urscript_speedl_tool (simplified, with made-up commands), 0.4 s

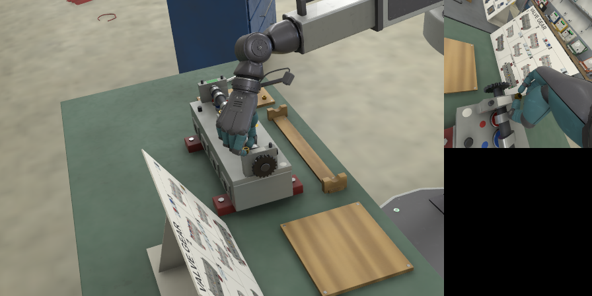R -28 703 1042, -1 100 2, -45 1 -89, 3, tips 18 31 104, 18 64 105, 7 35 85, -8 31 78, -18 32 70. Base. Camera 850, -6 55 83, 99 12 0

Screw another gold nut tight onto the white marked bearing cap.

speedl(in_tool([-0.002, 0.007, 0.006, -0.01, 0.00, -1.57]), a=5)
rq_move(244)
set_thumb([0.000, 0.000, 0.000])
set_index([0.000, 0.000, 0.000])
set_middle([0.000, 0.000, 0.000])
set_ring([0.000, 0.000, 0.000])
set_little([0.000, 0.000, 0.000])
set_base([0.000, 0.000, 0.000])
